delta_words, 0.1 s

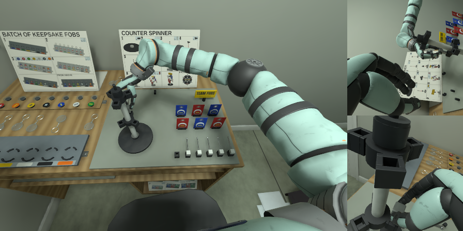R -160 368 322, 1 87 -49, -100 0 -2, 4, tips 13 27 104, 14 50 105, 5 38 53. L -411 240 151, 10 80 59, -78 43 -45, 14, tips 12 -26 105, 20 -53 106, 6 -53 105. Base. Head -10 48. Camera 551, 1 79 61, 100 -2 0

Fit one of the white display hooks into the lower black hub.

R down 1 near 1 tipaway 0 close 4t502516494i502484494m500500500 L right 0t500500500i500500500m500500500
